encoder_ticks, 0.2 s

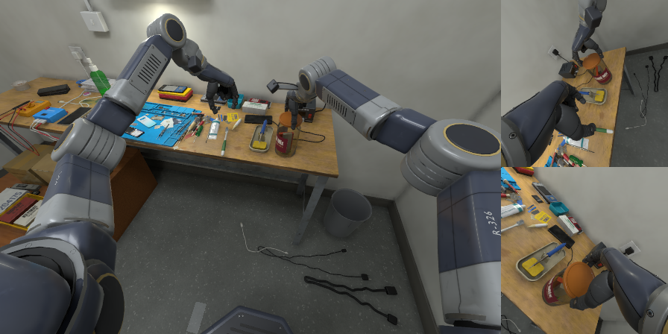R joints -1 97 -93 35 78 -56 26, 737 10 166, 9 -1 -100, 96 25 9, 80, tips 14 0 125, 24 96 127, 6 94 125, -10 43 56, -22 42 50. L joints 33 90 -55 49 88 -86 -35, 647 225 227, 0 0 -100, -65 76 0, 30, tips 15 -16 124, 15 -78 126, 7 -44 74, -10 -40 66, -21 -39 60. Torso joints 446. Camera 113 18 548, 67 15 -73, 22 -98 0
2038,3156,985,2450,2937,1416,2346,80,14,0,125,24,96,127,6,94,125,-10,43,56,-22,42,50,2425,3076,1422,2609,3052,1072,1652,30,15,-16,124,15,-78,126,7,-44,74,-10,-40,66,-21,-39,60,446

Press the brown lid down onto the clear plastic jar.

2001,3151,998,2374,2960,1385,2290,65,15,18,126,23,93,127,6,79,124,-10,44,56,-22,42,50,2425,3076,1422,2609,3053,1072,1652,30,15,-15,124,15,-78,125,7,-44,74,-10,-40,66,-21,-39,60,446
